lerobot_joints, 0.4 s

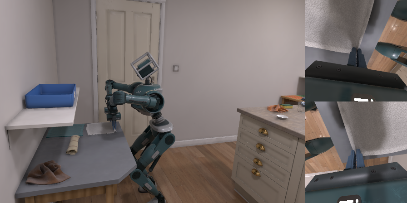R joints 99 44 -108 131 90 -76 -3, 315 -137 795, -4 2 -100, 100 -2 -4, 5. L joints 106 25 -113 123 97 -69 1, 319 63 797, -5 0 -100, -100 3 5, 4. Torso joints 266. Base. Camera 567 1673 1426, -32 -92 -24, -95 32 4
{"right_j1.pos": 98.9, "right_j2.pos": 43.8, "right_j3.pos": -107.9, "right_j4.pos": 130.7, "right_j5.pos": 89.9, "right_j6.pos": -76.3, "right_j7.pos": -3.2, "right_grip.pos": 4, "left_j1.pos": 105.7, "left_j2.pos": 25.2, "left_j3.pos": -113.0, "left_j4.pos": 122.8, "left_j5.pos": 96.7, "left_j6.pos": -68.7, "left_j7.pos": 1.3, "left_grip.pos": 4, "t1.pos": 266.0, "forward.pos": 0.0, "left.pos": 0.0, "turn_left.pos": 0.0}

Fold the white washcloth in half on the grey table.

{"right_j1.pos": 99.8, "right_j2.pos": 43.3, "right_j3.pos": -106.1, "right_j4.pos": 126.0, "right_j5.pos": 95.0, "right_j6.pos": -78.2, "right_j7.pos": -8.0, "right_grip.pos": 4, "left_j1.pos": 105.8, "left_j2.pos": 25.6, "left_j3.pos": -111.2, "left_j4.pos": 118.2, "left_j5.pos": 101.7, "left_j6.pos": -71.4, "left_j7.pos": -4.6, "left_grip.pos": 4, "t1.pos": 266.0, "forward.pos": 0.0, "left.pos": 0.2, "turn_left.pos": 0.0}
